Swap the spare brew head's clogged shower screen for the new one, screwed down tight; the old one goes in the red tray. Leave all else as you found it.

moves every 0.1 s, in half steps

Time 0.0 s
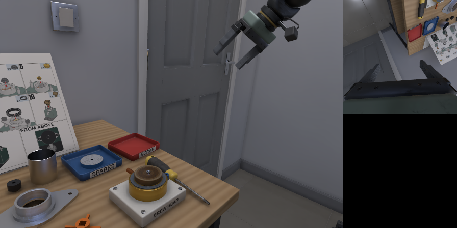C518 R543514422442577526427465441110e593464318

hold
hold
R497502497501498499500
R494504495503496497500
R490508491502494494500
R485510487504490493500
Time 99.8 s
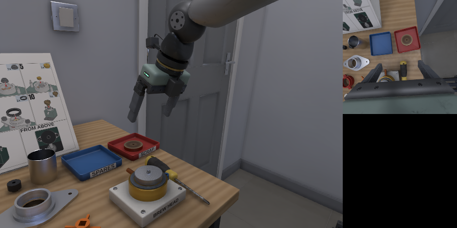C518 R491548385469593521571508570100e581465324

hold
hold
hold
hold
hold
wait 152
done
